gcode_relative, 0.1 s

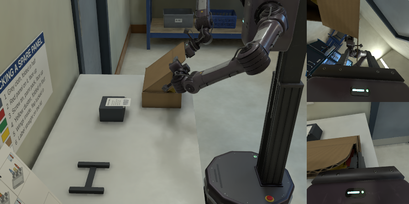R 469 -163 948, 80 -1 -60, -3 -100 -2, 2. L 444 100 1034, -2 -100 0, 60 -1 80, 54. Base. Camera 514 1660 1714, 3 -87 -50, -100 -3 0

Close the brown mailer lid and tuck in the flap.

T1 G91 G1 X0.0 Y0.0 Z0.0 A0.0 B0.0 C0.0 S0.0
T2 G91 G1 X0.2 Y-0.6 Z0.0 A0.1 B0.2 C-0.1 S53.7
